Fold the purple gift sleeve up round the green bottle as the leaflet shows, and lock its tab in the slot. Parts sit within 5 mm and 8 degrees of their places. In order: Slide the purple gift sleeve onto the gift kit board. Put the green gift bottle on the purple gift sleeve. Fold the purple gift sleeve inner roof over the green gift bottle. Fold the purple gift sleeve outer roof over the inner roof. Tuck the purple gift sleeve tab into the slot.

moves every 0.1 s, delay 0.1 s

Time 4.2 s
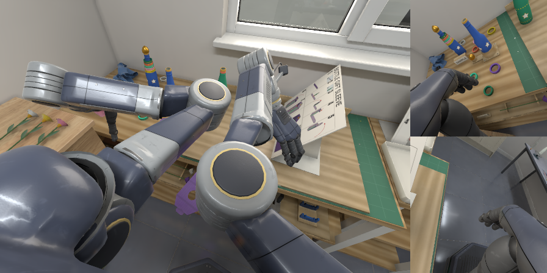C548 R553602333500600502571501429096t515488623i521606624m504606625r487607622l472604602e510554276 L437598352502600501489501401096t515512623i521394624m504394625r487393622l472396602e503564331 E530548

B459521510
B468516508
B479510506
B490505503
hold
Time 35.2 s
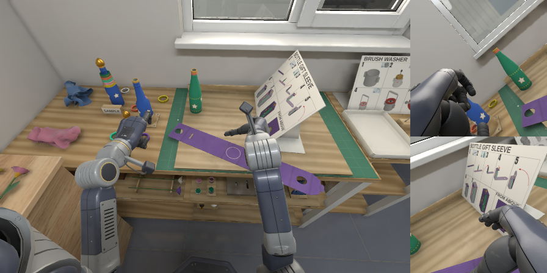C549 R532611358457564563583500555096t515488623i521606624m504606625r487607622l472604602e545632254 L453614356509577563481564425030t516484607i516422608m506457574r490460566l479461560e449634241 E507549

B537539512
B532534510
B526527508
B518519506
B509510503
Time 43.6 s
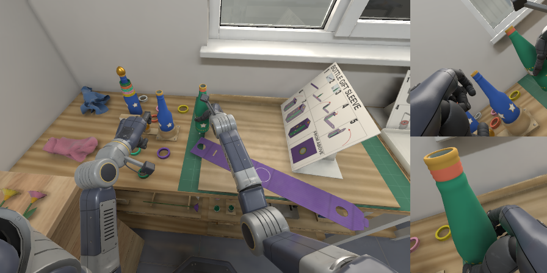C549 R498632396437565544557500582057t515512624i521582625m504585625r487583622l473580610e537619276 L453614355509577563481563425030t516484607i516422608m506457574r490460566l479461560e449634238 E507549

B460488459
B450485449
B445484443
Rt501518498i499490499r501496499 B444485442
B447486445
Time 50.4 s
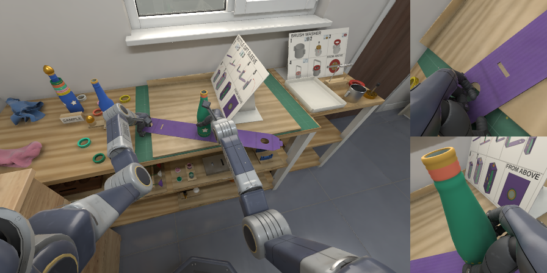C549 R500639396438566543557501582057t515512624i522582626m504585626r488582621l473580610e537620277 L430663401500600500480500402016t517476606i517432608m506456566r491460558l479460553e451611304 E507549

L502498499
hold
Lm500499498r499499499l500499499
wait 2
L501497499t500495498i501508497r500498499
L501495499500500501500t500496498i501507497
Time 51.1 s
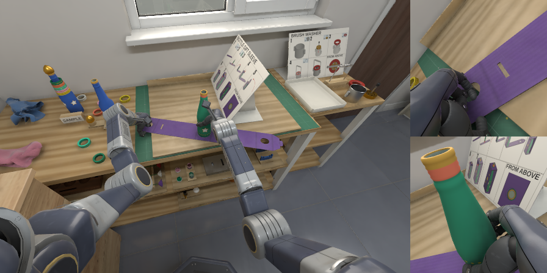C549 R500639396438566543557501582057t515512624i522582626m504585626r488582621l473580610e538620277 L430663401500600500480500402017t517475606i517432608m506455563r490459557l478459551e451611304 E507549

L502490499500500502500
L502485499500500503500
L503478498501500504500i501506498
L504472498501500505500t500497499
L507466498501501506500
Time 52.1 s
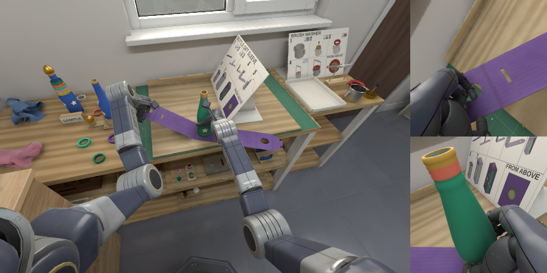C549 R500639396438566543557501582057t515512624i521582626m504584625r488582621l473580610e537620277 L437633400482598504480500402017t517476607i517432608m506455563r490457556l478459551e461610304 E507549

L528462494501500509500
L530465493502500509500
L533468493502500508500
L535470492501500508500
L538473492501500508500
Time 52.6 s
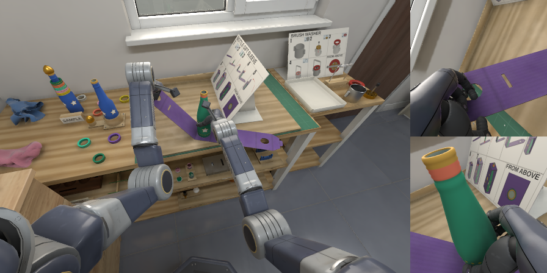C549 R500639396438566543557501582057t515512624i521582626m504584625r488582621l473580610e537620277 L453614397466594507480501402017t517476607i517432608m506455563r490457556l478459551e469608304 E507549

L540476492501500508500
L539480492501500508500
L536484492501500507500
L527489493501500505500
L518493496501500503500
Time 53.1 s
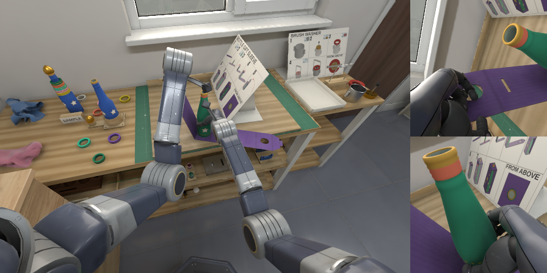C549 R500639396438566543557501582056t515512624i521582625m504584625r488582621l473580610e537620277 L473603393453588509480500402017t517476607i517432609m506456563r490457556l478459551e477604304 E507549

L509496498
hold
hold
Lt499498499i501505498
Lt500499499i501502499
Lt500501500i500499500
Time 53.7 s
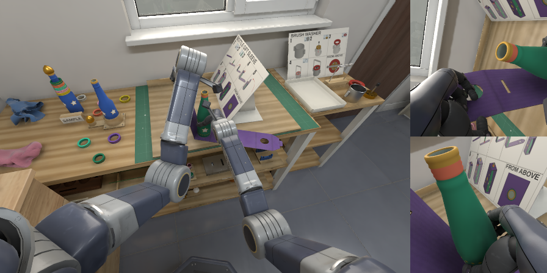C549 R500639396438566543557501582056t515512624i521582625m504584625r487582621l473580610e537620277 L476602392451587510480500402017t517476607i517432609m506456563r490457556l478459551e478604304 E507549

Lt500503500i500498500
L500499498t499504500i499496500
Lt499507500i499491499m500501503r500501502l500501501
Lt499506500i499492499m500501506r500503503l501503503
Lm500500507r500502506l500502505
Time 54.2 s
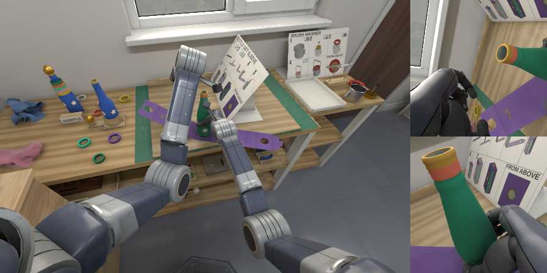C549 R500639396438566543557501582057t515512624i521582625m504584625r487582621l473580610e537620277 L476601392451587510480500402027t516483607i516424608m506457566r490459558l478460552e478604304 E507549

Lm500500506r500501504l500501503
Lm500500505r500500503l500500502
Lm500500504r500500502l501500502
Lr500500502
Lr500500502
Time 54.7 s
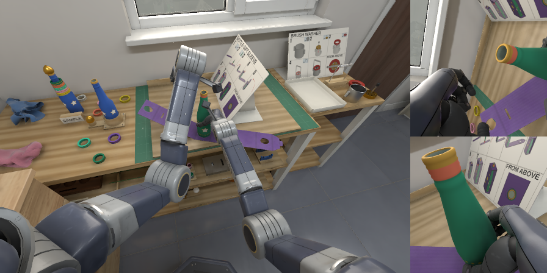C549 R500639396438566543557501582057t515512624i521582625m504584625r487582621l473580610e537620277 L476602392451587510480500402030t516484607i516422608m506456574r490460564l479461557e478604304 E507549

Lr500500502l500500502
Lr500500502
Lr500500502
Ll500500501
hold
L499500499
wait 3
Lt504498501i500497501m500500501
Lt527485504i500481506m499501515r500501505l500500501
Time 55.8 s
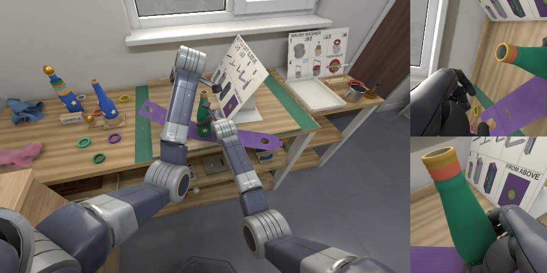C549 R500639396438566543557501582057t515512624i521582625m504584625r487582621l473580610e537620277 L475602392451587510480500402030t516484607i516422608m506456574r490460566l478461559e478604304 E507549

Lt547464497i502460505m498472546r498491535l500500514
Lt548446483i505445491m498419544r494449554l493477541
Lt525437469i509460488m499398514r492404530l481434536
Lt496445469i509476485m500423486r495411500l481423513
Lt485465480i506491491l487441486
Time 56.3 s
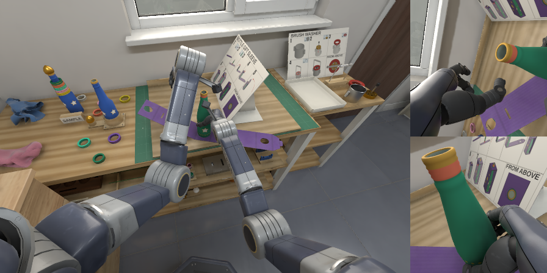C549 R500639396438566543557501582057t515512624i521582625m504584625r487582621l473580610e537620277 L475602392451587510480500402041t574421588i522363604m504368619r483390619l466419605e478604304 E507549

Lt490487492i501499499m500494494r500487491l497477485
Lt495505505i494522518m500521512r500506504l499494495
L500499499t493521513i491556530m500569515r502546516l501515510
Lt482534513i492581523m501596482r505587495l510558512
Lt471543502i497567508m502576455r507584458l517578482
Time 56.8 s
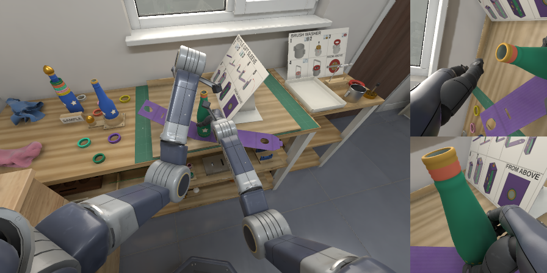C549 R500639396438566543557501582057t515512624i521582625m504584625r487582621l473580610e537620277 L475602392451587510480500402000t555411586i518395624m504400625r484392619l460390596e478604304 E507549

Lt471537493i501538498m502534453r506548451l515559459
Lt481524493i501512498l510522461
Lt491510497i500504499
Lt496505498i500505499r500500494l501500495
Li500504499m500501500r500500502l501500502
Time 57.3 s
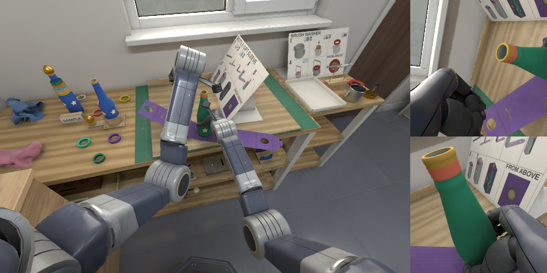C549 R500639396438566543557501582057t515512624i521582625m504584625r487582621l473580610e537620277 L475602392451587510480500402000t523454581i517448626m506456574r490460571l478461561e478604304 E507549

Lm500499502r499500502l501500502
Lm499499502r499500502l500500502
Lm499499502r499500502l499500502
Lm499499502
Lm500499502l499500502
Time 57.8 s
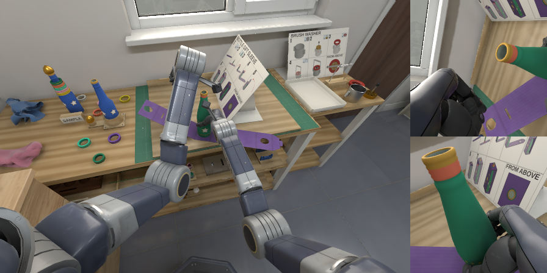C549 R500639396438566543557501582057t515512624i521582625m504584625r487582621l473580610e537620277 L475602392451587510480500402000t522456580i517451625m505455577r489460573l477461564e478604304 E507549

Lm500499502r499499502l499500502
Lm500499502r499499502
Lm500499502r499499502l499500502
Lm500499502r500499502l500500502
Lm500499502r500499502l500500502
Lm500499502r500499502l500499502
Lm500499502r500499502l500499502
L499500499500500499500m500499502r500499502l500499502
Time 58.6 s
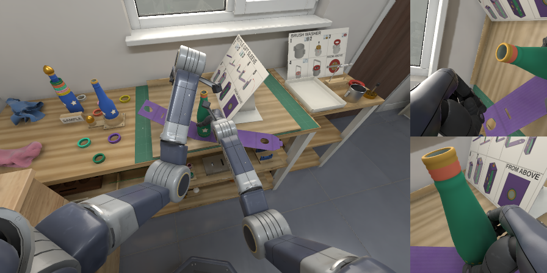C549 R500639396438566543557501582057t515512624i521582625m504584625r487582621l473580610e537620277 L475602392451587510480500402000t522456580i517451625m505453582r488458577l476461568e478604304 E507549

L497501498501500497500m500499502r500499502l500499502
L493503497503498493500m500499502r500499502l500499502
L489505496505497488500m500499502r500499502l500499502
L486507495506497485500m500499502r500499502l500499502e497513490
L485508495506496484500m500499502r500499502l500499502
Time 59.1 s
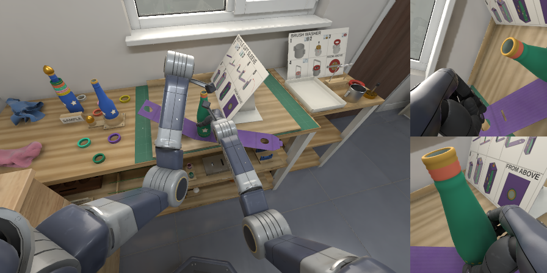C549 R500639396438566543557501582057t515512624i521582625m504584625r487582621l473580610e537620277 L471604391466593514485509402000t522456580i517451625m505451585r488457580l476459571e476609300 E507549

L485508495506496484500m500499502r500499502l500499502
L484509494506496484500m500499502r500499502l500499502
L484509494506496483500m500499502r500499502l500499502
L485509494507496483500m500499502r500499502l500499502
L485509495507496484500m500498502r500499502l500499502
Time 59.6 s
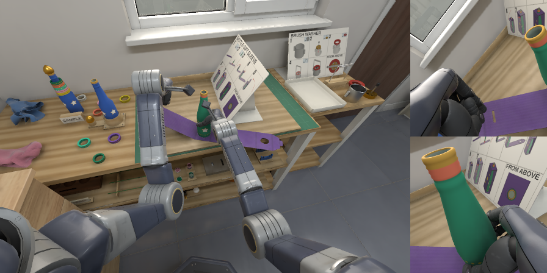C549 R500639396438566543557501582057t515512624i521582625m504584625r487582621l473580610e537620277 L464610389496597524498524403000t522456580i517451625m505450588r488455583l476458575e472616293 E507549

L485509495506496484500m500498502r500499502l500499502
L485510494506496483500m500498502r500498502l500499502
L484510494506496483500m500498502r500498502l500499502
L485510494506496484500m500498502r500498502l500499502
L485510494506496484500m500498502r500498502
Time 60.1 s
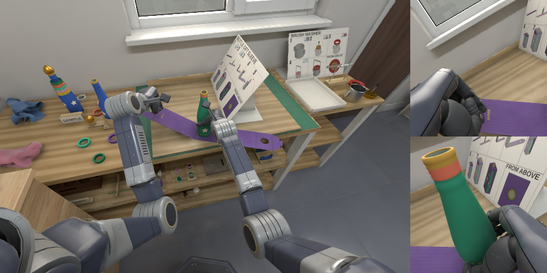C549 R500639396438566543557501582057t515512624i521582625m504584625r487582621l473580610e537620277 L457615387523590536514533407000t522456580i517451625m505446591r488453586l476456578e468623285 E507549

L485510494507496483500m500498502r500498502l499499502
L485510495507496483500m500498502r500498502
L485511495506496484500m500498502r500498502l500499502
L486511494506496484500m500498502r500498502l500498502
L486511494506496483500m500498502r500498502
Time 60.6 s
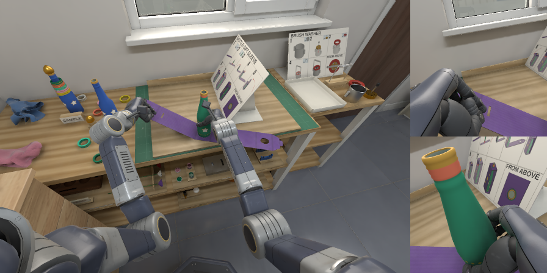C549 R500639396438566543557501582057t515512624i521582625m504584625r487582621l473580610e537620277 L449621385547574548533536413000t522456580i517451625m505443594r488450589l475455581e464629276 E507549

L486512495506496483500m500498502r500498502l499498502
L487516497506496483500m500498502r500498502
L487521499506496483500m500498502r500498502l499498502
L487526501505495483500m500498502r500498502
L487531503503495483500m500498502r500498502l499498502
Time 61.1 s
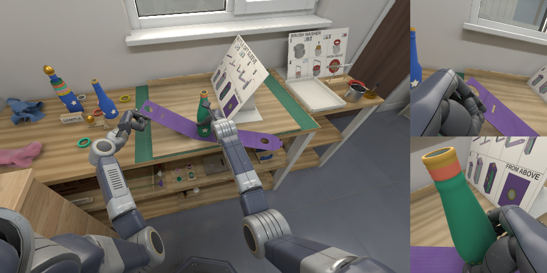C549 R500639396438566543557501582057t515512624i521582625m504584625r487582621l473580610e537620277 L442630385563550560551531420000t522456580i517451625m505440597r488447593l474452583e461632268 E507549

L488532506503495484500m500498502r500498502
L490530509503496485500m500498502r500498502e503497511
Rt501518498i498491499r501497500 L494523513503498487500m500498502r500498502l500499501e504494520
L499514518503500491500m500498502r500498502e502491526
L501507518503501495500m500497502r500498502l500500501
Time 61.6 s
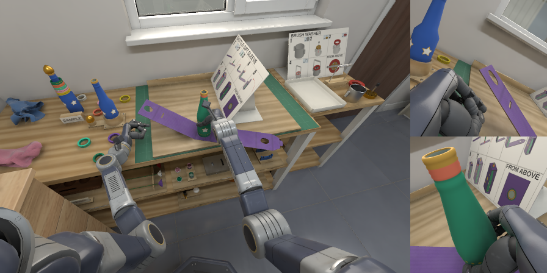C549 R500639396438566543557501582057t515512624i520582625m504584625r488582622l473580610e537620277 L438644392570529565562520424000t522456580i517451625m505437600r488444596l473450585e461629275 E507549

L502502515502501497500r500498502
L502499509m500497502r500498502l500500501
Lm500497502r500497502
Ll500500501
Lm500497502r500497502
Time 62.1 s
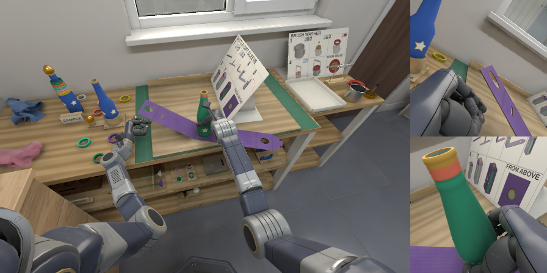C549 R500639396438566543557501582057t515512624i520582625m504584625r488582622l473580610e537620277 L438644396572526565562520424000t522456580i517451625m505433603r488440599l473450586e461627281 E507549

R501500499500500500500 Lm500497502r500497502l500500501
hold
L501498499m499487505r500490506l501498504
L504493499499501499500m499487505l500498504
L507486500497503498500m499489505r500492505l499498504
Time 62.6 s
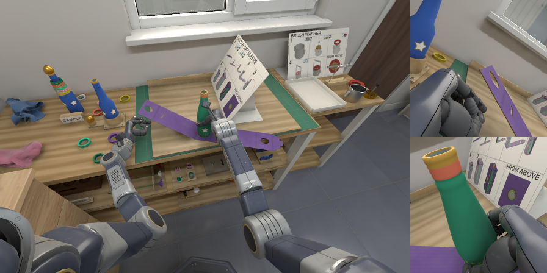C549 R500639396438566543557500582057t515512624i520582625m504584625r488582622l473580610e538620277 L439643396572526564561519423005t522456580i517451625m504421609r488431605l473449590e461627280 E507549

L510474499496504497500m500493504r500494504l499498504
L512465498495505496500m500495504r500495504l499498504
L517460497495506497500m500495504r500496504l499498504
L519457497496506498500m500496503r500496504l499498503
L523458496497505499500m500495503r500496503l499498503
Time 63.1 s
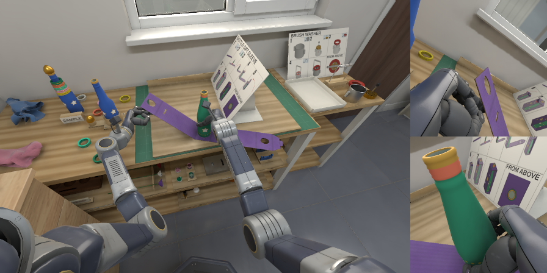C549 R500639396438566543557500582057t515512624i520582625m504584625r488582622l473580610e538620277 L446625395579527554554509416010t522456580i517451625m504412616r488423612l471446596e462627281 E507549

L526460495497505499500m500495503r500496503l499498503
L530463494497506499500m500495503r500496503l500498503
L532466493497506499500m500496503r500496503l500497503
L535468493497506499500m500495503r500496503l500497503
Rt500518498i501491499r500497500 L538472493497505499500m500495502r500495503l500497503e513494506
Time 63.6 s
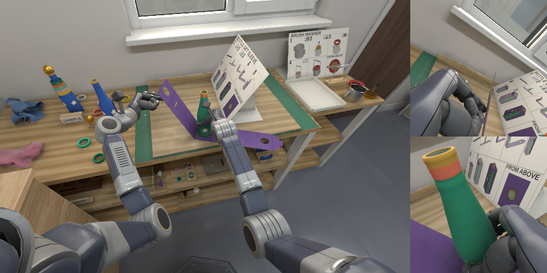C549 R500639396438566543557500582057t515512624i520582625m504584625r488582622l473580610e537620277 L463606392585529544546503411014t522456580i517451625m504404621r488416617l471442601e466625283 E507549

L541476492497505500500m500495502r500495502l500496503
L542480491497505500500m500495502r500495502l500496503
L539484492497505500500m500495502r500494502l501496502
L535488493498504500500m500494501r500495502l501496502
L528494494499502500500m500494501r500495501l501496502
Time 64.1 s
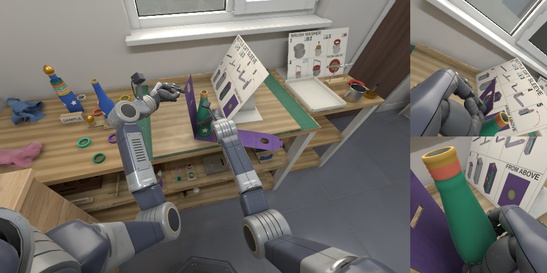C549 R500639396438566543557500582057t516512624i521582625m504584625r488582622l473580610e537620277 L484596387588531535538497408018t522456580i517451625m504395624r488407620l471436606e472623283 E507549

L521499495m500494501r500494501l501496502
L516504496500501500500m500494501r500494501l502495502
L513507497r500495501l502495501
L511509497m500498500r500494500l501495501
L509512497r500494500l500495501
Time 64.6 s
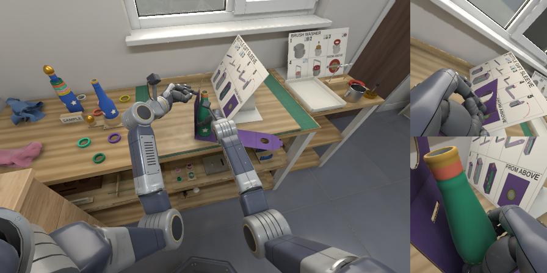C549 R500639396438566543557501582057t515512624i521582625m504584625r488582622l473580610e537620277 L493598386589531534537497407022t522456580i517451625m504387625r488398622l473428608e473625279 E507549

L507514498
L505514499l500496501
L503514499l499496501
L502514499l499496500
L501511499l499495500
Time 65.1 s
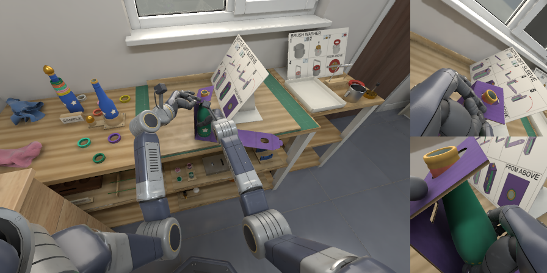C549 R500639396438566543557501582057t515512624i521582625m504584625r488582622l473580610e537620277 L495605385589531534537497407022t522456580i517452625m504387625r488394622l472421610e472627275 E507549

L501507499l499495500
L501503499
Ll500496500
Ll500496499
hold
Rt499514499i499493500m500496500r500498500
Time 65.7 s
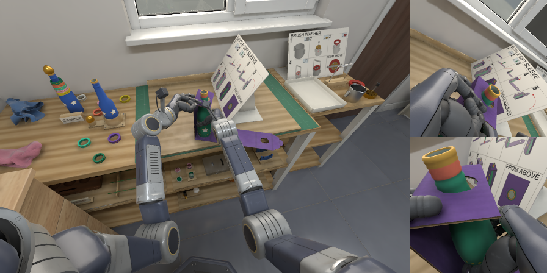C549 R500639396438566543557500582057t515512624i521582625m504584625r488582622l473580610e537620277 L495607385589531534537497407022t522456580i517452625m504387625r488394622l471413609e471627274 E507549

Rt500505500i500498500m500499500r500499500
R500500499t500499500i500501500m500501500r500501500l500501500 L499500499
Rt500498500i500502500m500502500r500502500l500503500
Rt500497500i500503500m500503500r500504500l500503500
Rt500496500i500504500m500504500r500505500
Rt500492500i500507500m500507500r500508500l500510498
